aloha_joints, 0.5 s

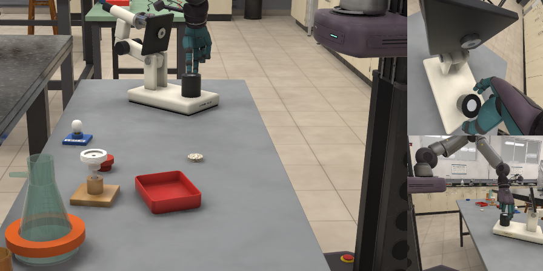R joints -5 58 -44 104 36 31 54, 439 -248 111, 9 30 -95, -28 -91 -31, 74, tips 15 3 124, 23 92 126, 6 91 125, -10 40 66, -21 39 60. Torso joints 775. Camera 786 1499 529, -20 -92 -33, -98 21 1
[-0.091, 1.013, -0.768, 1.808, 0.624, 0.537, 0.943, 0.77, 0.015, 0.003, 0.124, 0.023, 0.092, 0.126, 0.006, 0.091, 0.125, -0.010, 0.040, 0.066, -0.021, 0.039, 0.060, 0.775]

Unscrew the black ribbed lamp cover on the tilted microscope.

[-0.056, 1.074, -0.714, 1.789, 0.656, 0.480, 0.938, 0.63, 0.015, 0.009, 0.124, 0.023, 0.088, 0.126, 0.006, 0.088, 0.125, -0.010, 0.040, 0.065, -0.021, 0.039, 0.059, 0.775]
